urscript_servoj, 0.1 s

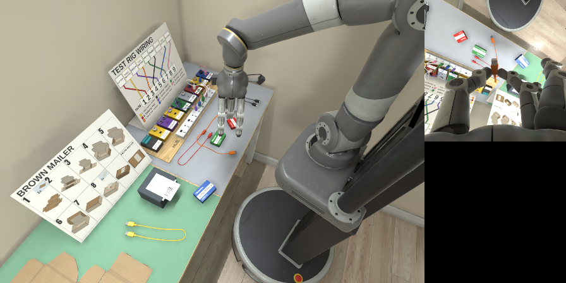R joints 37 -7 50 129 -11 65 -138, 407 93 1121, 1 0 -100, -63 78 0, 10, tips 0 -19 176, 30 101 173, 0 14 178, -30 100 174. Torso joints 814. Base. Camera 64 595 1777, 37 -44 -82, -76 -65 0
servoj([0.6535, -0.1146, 0.8663, 2.2492, -0.1960, 1.1279, -2.4067])
rq_move(238)
set_thumb([0.000, -0.019, 0.176])
set_index([0.030, 0.101, 0.173])
set_middle([0.000, 0.014, 0.178])
set_ring([-0.030, 0.100, 0.174])
set_torso([0.814])
set_base([0.000, 0.000, 0.0000])

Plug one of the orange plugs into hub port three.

servoj([0.6422, -0.1885, 0.8037, 2.1929, -0.1894, 1.2754, -2.5186])
rq_move(255)
set_thumb([0.000, -0.013, 0.174])
set_middle([0.000, 0.006, 0.175])
set_base([0.000, 0.000, 0.0003])
